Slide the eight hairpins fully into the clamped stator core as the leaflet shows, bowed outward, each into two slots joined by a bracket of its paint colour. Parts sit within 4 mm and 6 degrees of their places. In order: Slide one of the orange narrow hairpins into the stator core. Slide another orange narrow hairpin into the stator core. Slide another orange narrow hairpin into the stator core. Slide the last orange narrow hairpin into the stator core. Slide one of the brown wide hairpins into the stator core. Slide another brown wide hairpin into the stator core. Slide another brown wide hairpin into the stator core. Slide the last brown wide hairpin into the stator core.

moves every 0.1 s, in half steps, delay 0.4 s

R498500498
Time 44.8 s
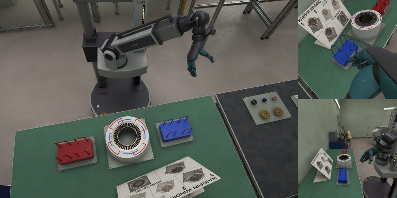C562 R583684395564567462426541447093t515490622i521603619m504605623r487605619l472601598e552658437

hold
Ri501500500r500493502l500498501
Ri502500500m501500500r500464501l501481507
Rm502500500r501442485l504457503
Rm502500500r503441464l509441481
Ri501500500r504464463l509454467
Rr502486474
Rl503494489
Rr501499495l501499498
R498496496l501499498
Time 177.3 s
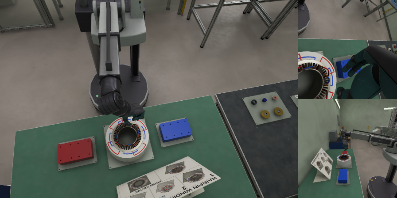C562 R496697326502594467562524574032t515524622i524571623m506571623r492532578l482532569e479647342

hold
hold
hold
hold
hold
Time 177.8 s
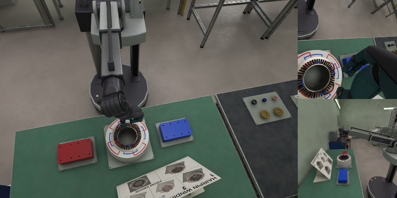C562 R494692322493595468561529574032t515524622i524571623m506571623r492532578l482532570e480643339

hold
hold
hold
hold
hold
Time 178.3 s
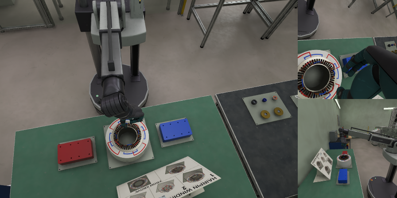C562 R494692322493594468561529574032t515524622i524571623m506571623r492532578l482532570e480643339

hold
hold
hold
hold
hold
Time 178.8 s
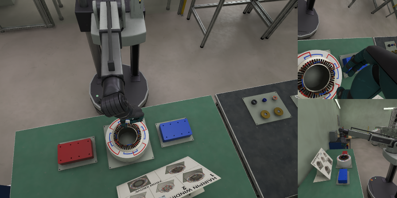C562 R494692322493594468561529574032t515524622i524571623m506571623r492532578l482532570e480643339

done
